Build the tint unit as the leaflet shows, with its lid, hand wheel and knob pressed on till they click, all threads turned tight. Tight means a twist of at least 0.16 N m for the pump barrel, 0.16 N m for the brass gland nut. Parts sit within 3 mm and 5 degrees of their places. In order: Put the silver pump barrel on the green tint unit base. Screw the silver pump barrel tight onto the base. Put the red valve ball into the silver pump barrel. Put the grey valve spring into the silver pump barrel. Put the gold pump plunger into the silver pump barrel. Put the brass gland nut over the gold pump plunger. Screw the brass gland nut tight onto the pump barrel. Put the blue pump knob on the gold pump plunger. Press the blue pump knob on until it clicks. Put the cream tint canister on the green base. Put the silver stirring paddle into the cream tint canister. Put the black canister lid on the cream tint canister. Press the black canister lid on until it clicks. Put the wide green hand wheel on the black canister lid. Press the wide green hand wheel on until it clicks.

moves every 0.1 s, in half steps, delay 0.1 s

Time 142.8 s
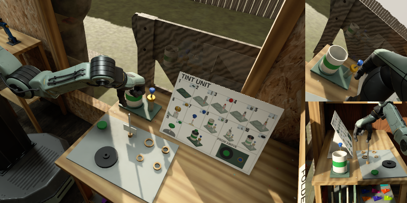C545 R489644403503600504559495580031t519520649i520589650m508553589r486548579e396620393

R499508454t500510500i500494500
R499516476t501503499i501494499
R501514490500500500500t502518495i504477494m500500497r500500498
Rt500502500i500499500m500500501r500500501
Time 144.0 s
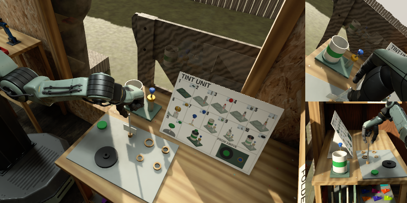C545 R488650389503600504557495582010t519535649i521576650m508553590r486548580e396618388

R500540500
R500530500
R500514500
hold
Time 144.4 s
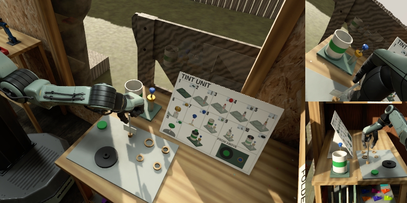C545 R488659389503600504557495582010t519535649i521576650m508553590r486548580e395620388

R498500500
hold
Rt500502500i500497500
Rt500505500i500494500
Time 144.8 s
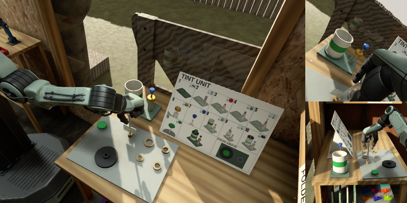C545 R488659389503600504557495582010t519535649i521576650m508553590r486548580e394621388

hold
Rt500504500i501494500
Rt500504500i501494500
Rt500504500i501494500
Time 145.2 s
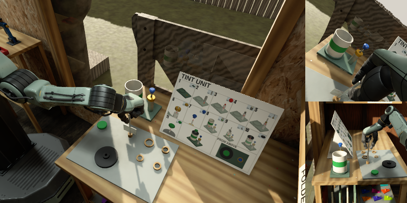C545 R488659389503600504557495582002t520540649i521570651m508553590r486548580e394621388

Rt500504500i501494500
Rt500502499i500496498m500500499
Rt501505498i501493497m500500496r500500497
Rt501506498i501496498r500500496
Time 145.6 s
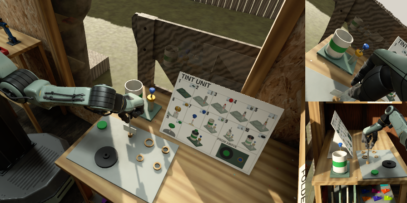C545 R488659389503600504557495582000t519542649i522564651m508553590r486548580e394620388

Ri500498499m500500496
Ri500499499m500500496r500500497
Ri500499499m500500496r500500497
hold
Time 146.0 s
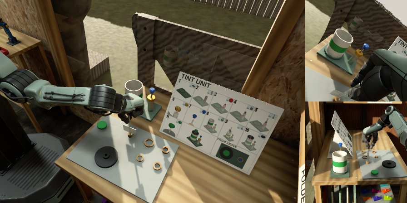C545 R488659389503600504557495582000t519540649i522562650m508553584r487548575e394621388

Ri500499499m500500496r500501497
R500496500
R500476500
R500450502i500499499r500501499
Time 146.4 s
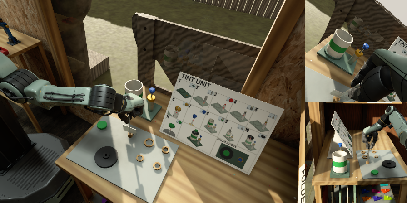C545 R488659389503600504557495582000t519540649i522562650m508553580r486549571e394620388

R501430512500502500500
R501418528500504500500
R502418552500506500500
R500428574500506500500
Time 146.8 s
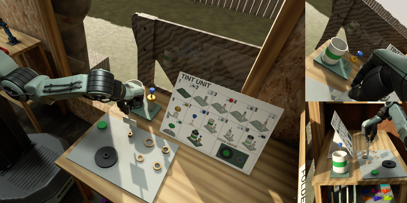C545 R488645392504600504558494581000t519540649i522562650m508553579r486550571e397618389

R502438588500506502500
R502442594500508502500
R503446596500510500500
R501450597502508500500
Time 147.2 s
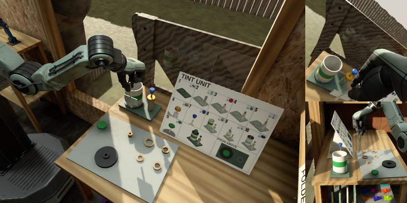C545 R489631408503600504562495578000t519540649i522562650m508553579r486550571e400618398

R501454597502508500500
R503460596500508500500
R504478588500506500500t502508498i500500499
R502500574502504500500
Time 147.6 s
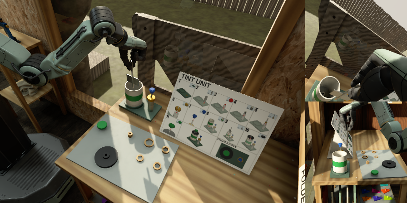C545 R489621430504600504567495574000t519540649i522562650m508553579r486550571e403616409

R501526544
R500538518500502500500
R498528504
hold
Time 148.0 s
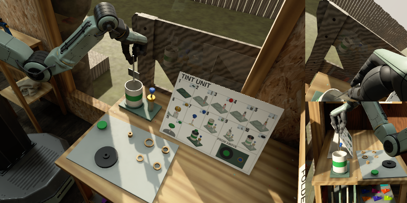C545 R490623443503600504569495572000t520540649i522562650m508553579r486550571e401619416

hold
hold
hold
R500518498498490500500
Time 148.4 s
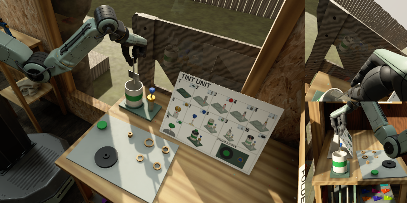C545 R490625444503600503570495572000t520540649i522562650m508553579r486550571e400619416

R500538496496482500500
R500556498498488502500
R500566500
R500572498500498500500
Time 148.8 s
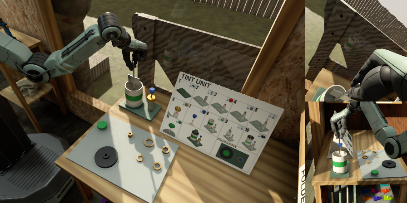C545 R490633443502600502563497577000t520540649i522562650m508553579r486550571e399621415

R500570498
R500558500
R500540500
R498520500
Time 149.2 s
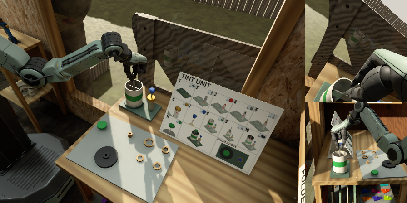C545 R490648443502600502563497578000t520540649i522562650m508553579r486550571e395626415

hold
R500498500
hold
hold
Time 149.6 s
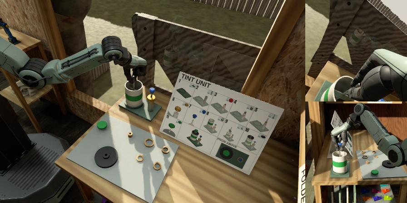C545 R490651443502600502563497578000t520540649i522562650m508553579r486550571e394627415

R500502500
R500506502
R500508502
R500508500
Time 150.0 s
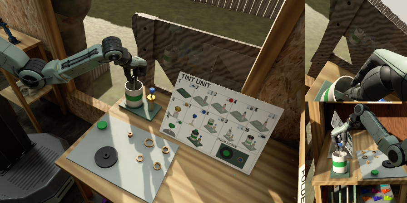C545 R490651443502600502563497578000t520540649i522562650m508553579r486550571e393627415

hold
hold
hold
R498506500
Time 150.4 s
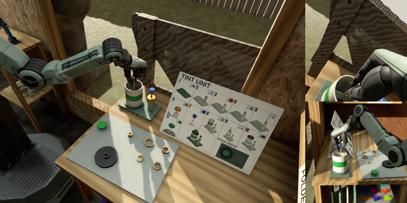C545 R490652443502600502563497578000t520540649i522562650m508553579r486550571e393627415

R498514500
R500516500
R500514500
hold
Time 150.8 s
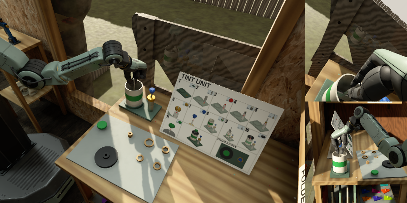C545 R490655443502600502563497578000t520540649i522562650m508553579r486550571e392628415

R498502500
hold
R500500500
Rt501506498
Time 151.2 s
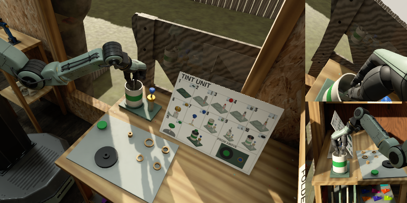C545 R489656443502600502563497578000t520540649i522562650m508553579r486550571e392628415

Rt500502499
R500498500500502500500t500499500i500501500
hold
R500500500500498500500i499503501
Rt501500500i499504501
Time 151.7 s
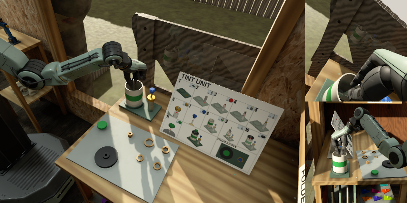C545 R490656443502600502563497577000t519538649i523561650m508553579r486550571e392628415

R500500500500502500500t501498500i499506502
R498500500500502500500t501495500i499510501m500500503r500499503
R498494500t500493500i498514500m500499507r500499506
R500470500t500496499i499510499m500500507r500499506
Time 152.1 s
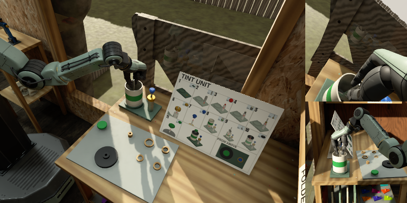C545 R490656443502600502563497577004t520536649i522565651m508553579r486550571e392628415

R500444500t499500499m500500503r500499505
R500434500i500501500m500500503
R500442500t500503500m500500503r500500502
R500466500
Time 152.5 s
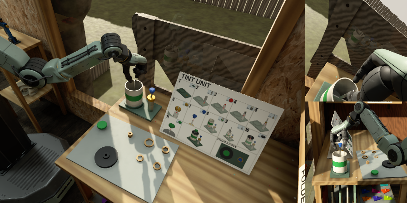C545 R489646444503600502563497577013t519532648i521576650m508552587r487548578e395626415

R500490500t500503500r500500501
Rt500503500m500500501
Rt500502500
hold
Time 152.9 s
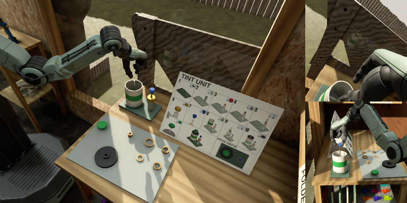C545 R489642444502600502563497577010t520535648i521576651m508552589r487548580e396624415

hold
Rt500499501i500503501m500500501
Rt499488502i500515502m499501513
Rt499471503i502530502m498513537
Rt500459500i506539499m498545554
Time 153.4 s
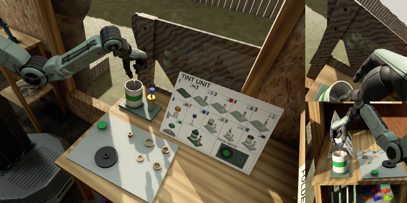C545 R490642444502600502563497577015t519533650i521581652m508552594r487548580e396624415

Rt501464496i506533496m501570542
Ri507518496m502554519
Rm502530502
Rm501509499
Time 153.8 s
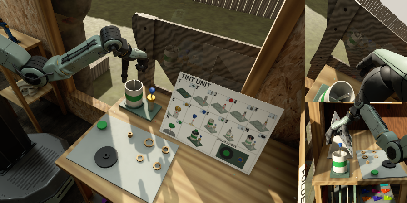C545 R490642444502600502563497577104t520492649i527622650m507609650r487548580e396624415

hold
hold
hold
R497482492t500502501i501497501m500497500
R494468479500498500500
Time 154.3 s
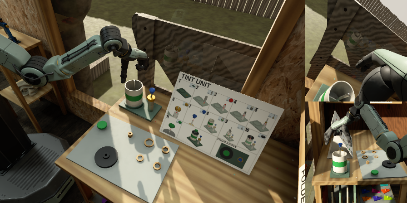C545 R490642444502600502563497577115t520487647i530625649m508626650r487548580e396624415

R486478449i500498501
R477504422
R473526404500498502500t500501500
R472540396
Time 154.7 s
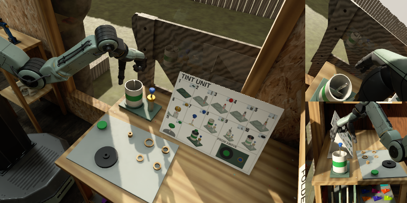C545 R486638433503600502563497578115t520489648i531623650m508623650r487548580e396624410

R470548395500496500500
R470550397498496500500
R470552397498496502500
R470552397
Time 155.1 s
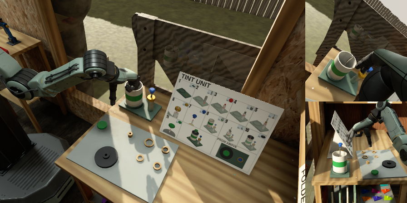C545 R480648410503600502561497580114t520490648i531623650m508623650r487548580e389629399

R470554397498498502500
R471554399498496500500
R471554399
R473556400498498502500
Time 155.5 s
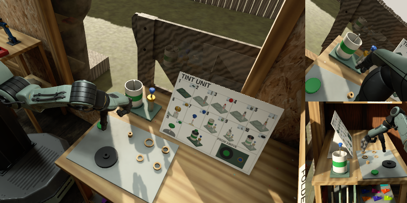C545 R473660387502600502558497581114t520490648i531623650m508623650r487548580e383631389

R473558404498498502500
R476556414498498500500
R483548439
R490538465
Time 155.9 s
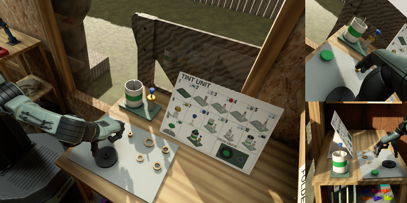C545 R468671368501600502557498582114t520490648i531623650m508623650r487548580e381630380

R494522487
hold
hold
hold
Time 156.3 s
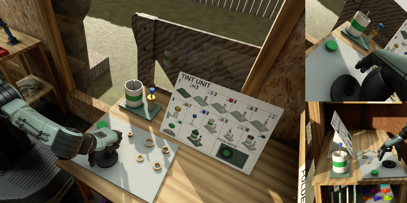C545 R466678361501600501557498582114t520490648i531623650m508623650r487548580e380629378

R500500500
R502510500
R502528500
R502538500
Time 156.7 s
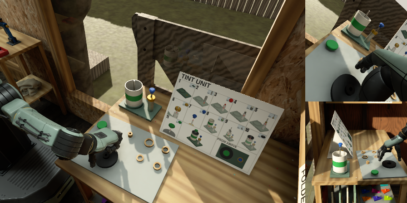C545 R466680361501600501557498582114t520490648i531623650m508623650r487548580e380629378

R500536500
R500524500
hold
hold
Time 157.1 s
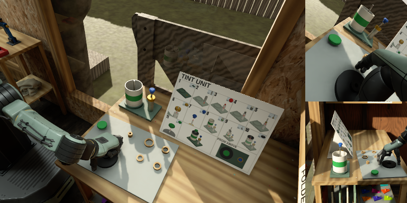C545 R466687361501600501557498582114t520490648i531623650m508623650r487548580e380629378

hold
hold
Rt500506501i500497500m500496500
Rt500507501i500496500m500495500
Rt500506500i500497499m500495500
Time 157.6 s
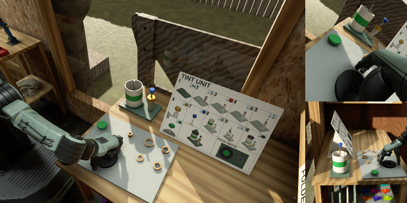C545 R466687361501600501557498582108t520493649i530620651m508620650r487548580e380629378

Rt500504500i500497500m500495500
Rt499504500i500495500m500495500
Rt499505500i500495500m500495500
Rt500504500i500496500m500495500
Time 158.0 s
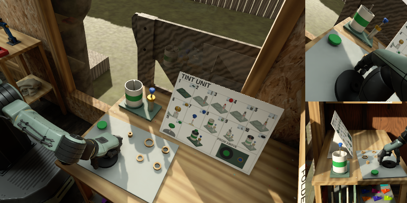C545 R466687361501600501557498582096t519500649i530614650m508614650r487548580e380629378

Rt500504500i500496500m500495500
Rt501500500i501500500m500499500
Rt500509501i500497501m500497500r500500499
Rt500518501i500493501m500493500r500500496
Rt500524500i499489501m500490500
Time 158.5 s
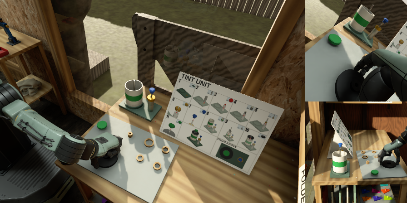C545 R466687361501600501557498582090t520502649i531612650m508611650r487548579e380629378

Rt501522500m500489500r500500496
Ri499489500m500489499r500500497
R500502500r500500497
Rr500501497
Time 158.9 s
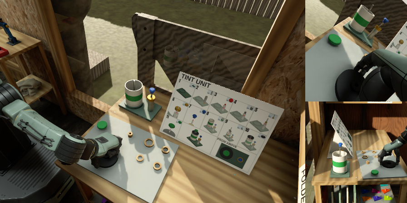C545 R466686361501600501557498582088t519504649i531611650m508610650r487548574e380629378

Rr500501497
R500488500
R500466500r500501497
R503442510
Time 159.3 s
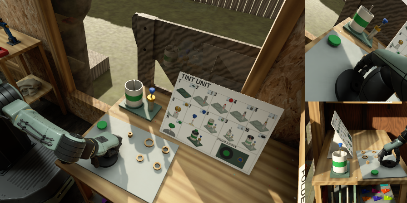C545 R466686361501600501557499582088t519504649i531611650m508610650r487549571e380629378

R507420529
R514414553i499490501r500502499
R522422574
R526434586
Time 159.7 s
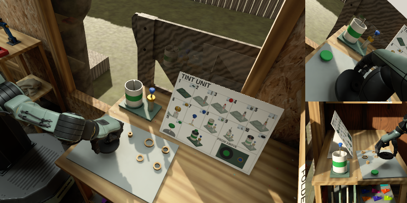C545 R468667369502600501557498582088t520504649i531611650m508610650r486551568e381630381

R528440593
R529446597
R529450599
R529452601502498500500
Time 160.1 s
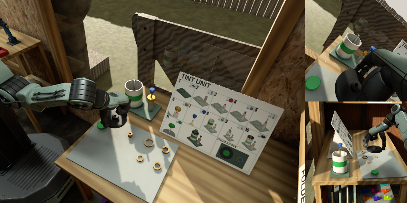C545 R475654390501600501557499582088t520504649i531611650m508610650r487552568e386629389

R529454601
R529458601
R530460603
R532462603
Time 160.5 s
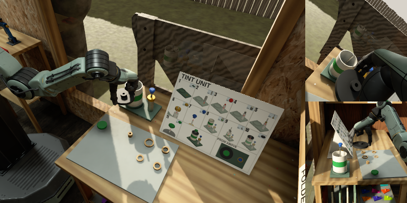C545 R481645413501600501556499583088t520504649i531611650m508610650r486552568e392626399

R532468603
R529482595
R523498578
R514518553
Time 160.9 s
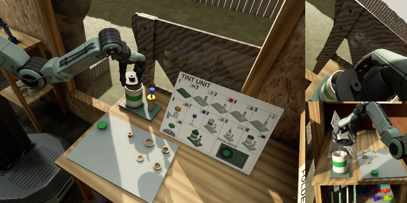C545 R487639433501600501556499583088t520504649i531611650m508610650r486552568e398622410

R507534527
R503534508
hold
hold
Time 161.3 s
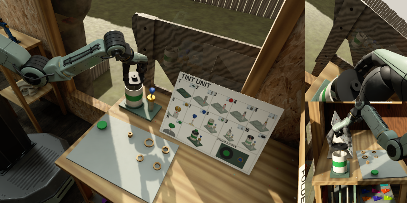C545 R490645441501600501556499583088t520504649i531611650m508610650r486552568e398622414

R498500500
hold
hold
hold
R500506500496500500500
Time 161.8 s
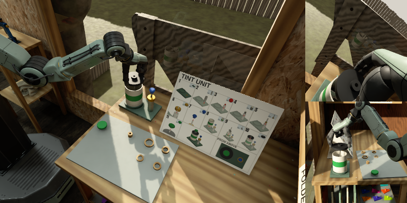C545 R490645441501600501556498583088t520504649i531611650m508610650r486552568e397623413

R502512502494500501500
R502514502
R500512500
R500512498
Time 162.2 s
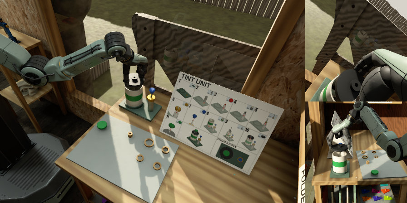C545 R490647441501600499556500583088t520504649i531611650m508610650r486552568e397623414

R500510498
Rt500522500
hold
R500500500
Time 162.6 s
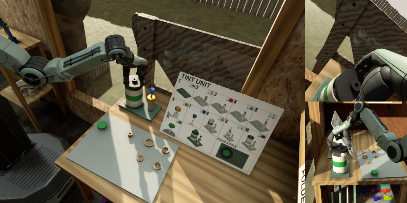C545 R490649441501600499556500583088t519504649i531611650m508610650r486552568e397623414

hold
R498502500
R496510504
R495520509
R495524509
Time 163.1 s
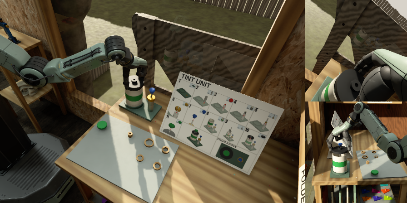C545 R489651441501600499556500583088t519504649i531611650m508610650r486552568e396624414

R497522506
R498518502
R498514500
R500508500
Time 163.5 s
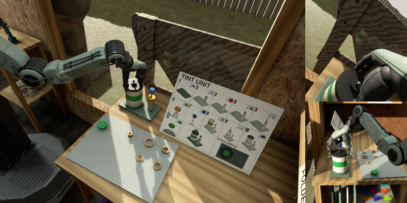C545 R489656442501600499556501583088t519504649i531611650m508610650r486552568e394626415

R500502500
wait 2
Rt500511500i499495500m500495500
Rt500501500i500499500m500499500
Rt500499500i500501500m500501500
hold
Rt500500501i500501500m500501500
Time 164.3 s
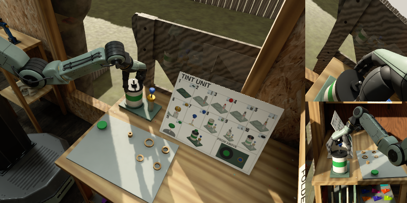C545 R489656443501600499556500583092t519501649i531612650m508611650r486552568e394626415

Ri500501500m500501500
Rt500497500i500504500m500504500
R500498500502500500500t500496500
R500484500i500502500m500503500r500499501
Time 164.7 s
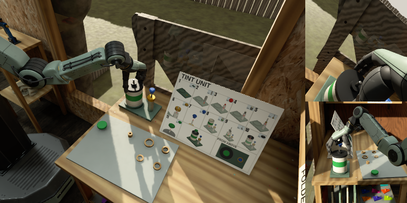C545 R489656443501600499556500583096t519499650i531615650m508614650r486552568e394626415

R500470500504500500500m500502500r500498505
R502476500t500499499r500497508
Rr500498508
Rr500499506
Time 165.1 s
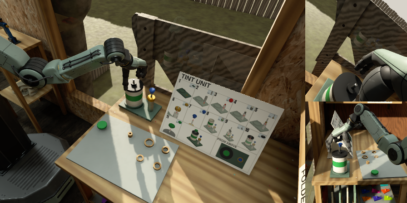C545 R489652443501600501556498583101t519497649i531616650m508616650r487549574e395625414

hold
Rt501501500i500498500m500498500r500500502
Rt501505500i500495500m500494500
Rt500508500i500492500m500491500
